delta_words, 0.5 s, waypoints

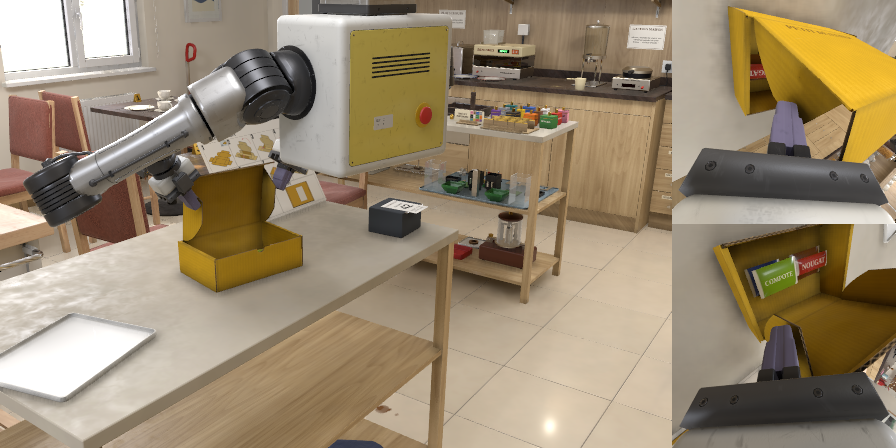R -143 469 1715, -40 85 -35, -63 -53 -56, 0. L -331 470 1551, 39 85 36, 63 -53 56, 0. Base. Camera 665, 0 32 95, 100 0 0

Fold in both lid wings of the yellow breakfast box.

R right 10 down 14 near 16 tipaway 12 tipright 14 L right 16 down 14 near 12 tipnear 12 tipleft 14
